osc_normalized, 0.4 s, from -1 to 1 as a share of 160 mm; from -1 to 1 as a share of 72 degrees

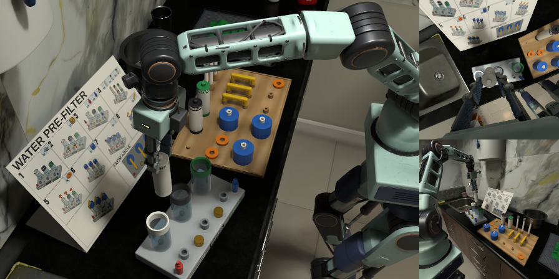R 582 276 299, 9 -5 -99, -30 -95 2, 38. Base. Camera 370 883 1082, 11 -65 -75, -98 -17 0

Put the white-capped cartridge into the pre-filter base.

[-0.004, 0.318, -0.164, 0.006, -0.006, -0.017, 0.55, 0.000, 0.000, 0.000]
